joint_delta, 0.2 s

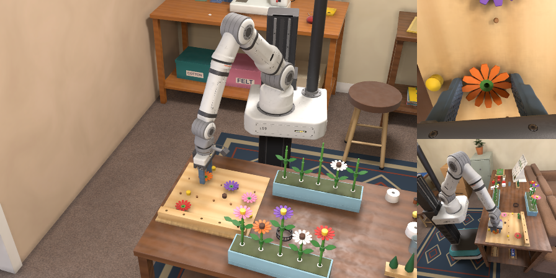R joints 30 38 116 0 26 -108, 466 -236 25, -1 1 -100, 98 -21 -1, 58. Torso joints 521. Base. Camera 1943 80 1279, -80 -16 -58, -18 98 -3

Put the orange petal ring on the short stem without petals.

R496478504500518504497 B500500500
